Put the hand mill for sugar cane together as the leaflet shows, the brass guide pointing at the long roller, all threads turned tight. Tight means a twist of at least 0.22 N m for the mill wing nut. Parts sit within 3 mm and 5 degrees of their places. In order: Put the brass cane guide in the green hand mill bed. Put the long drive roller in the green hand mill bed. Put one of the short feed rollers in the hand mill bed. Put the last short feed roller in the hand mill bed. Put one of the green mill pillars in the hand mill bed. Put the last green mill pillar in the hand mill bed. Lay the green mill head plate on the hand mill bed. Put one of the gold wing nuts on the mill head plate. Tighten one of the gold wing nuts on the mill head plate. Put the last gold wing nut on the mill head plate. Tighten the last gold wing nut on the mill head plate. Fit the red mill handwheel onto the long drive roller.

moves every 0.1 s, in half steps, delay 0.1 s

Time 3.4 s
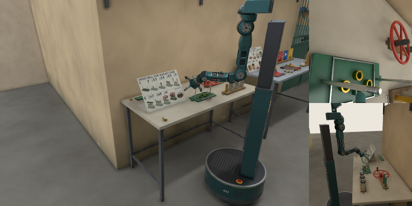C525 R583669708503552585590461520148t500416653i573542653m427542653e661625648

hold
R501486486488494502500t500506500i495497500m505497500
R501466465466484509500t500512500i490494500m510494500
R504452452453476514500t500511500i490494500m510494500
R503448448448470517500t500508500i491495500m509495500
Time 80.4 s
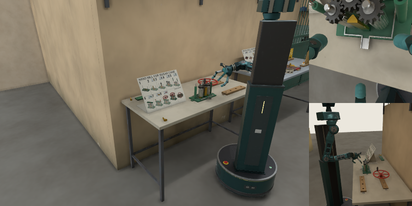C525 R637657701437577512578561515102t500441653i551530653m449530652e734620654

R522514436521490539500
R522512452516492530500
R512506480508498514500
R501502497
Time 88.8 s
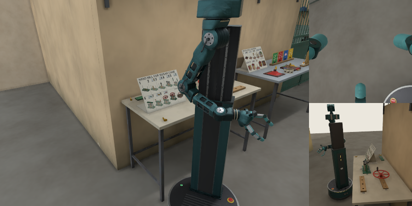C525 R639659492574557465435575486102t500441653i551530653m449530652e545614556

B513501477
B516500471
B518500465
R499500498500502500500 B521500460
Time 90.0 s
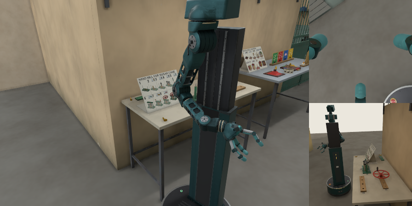C525 R603659450559557443434575508102t500441653i551530653m449530652e535614542

B541496429
B543496429
R498498501 B544495427
B546495425
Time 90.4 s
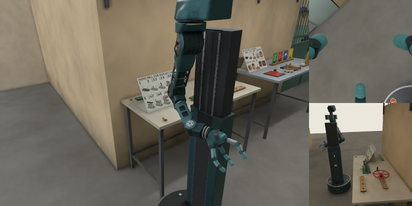C525 R576659432546558432437575521102t500441653i551530653m449530652e527614535

B547495425
B548495425
R498500501 B550495423
B552495422
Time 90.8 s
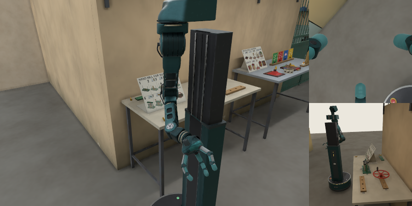C525 R540659419529558423444575535102t500441653i551530653m449530652e518614531

B552494421
B552494420
B553495421
B554495420
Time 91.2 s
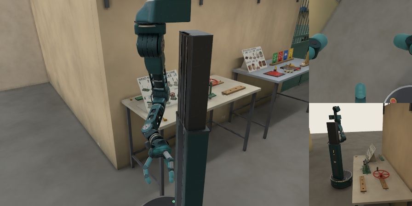C525 R499659413509558419455575548102t500441653i551530653m449530652e505614527

B555494416
B555494415
B555494417
B555494417
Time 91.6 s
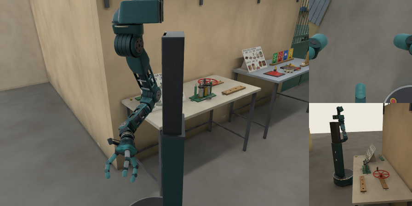C525 R456659419487558419469575558102t500441653i551530653m449530652e492614527

B555494417
B555495418
B555495419
B554495419
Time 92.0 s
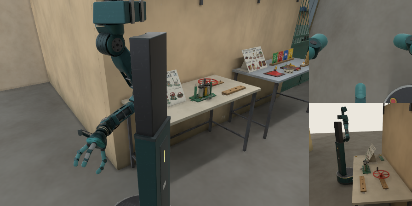C525 R415659436466558425485575564102t500441653i551530653m449530652e479614531

B554495419
B553495421
B552496423
B552496424
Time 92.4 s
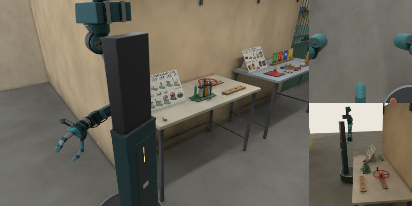C525 R381659463448558437503575566102t500441653i551530653m449530652e467614538

B551496424
B550496426
B549496429
B547497431
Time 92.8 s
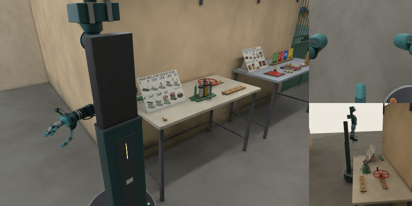C525 R356659495434558451519575563102t500441653i551530653m449530652e458614547

B545497432
B544497434
B543497436
B541498440
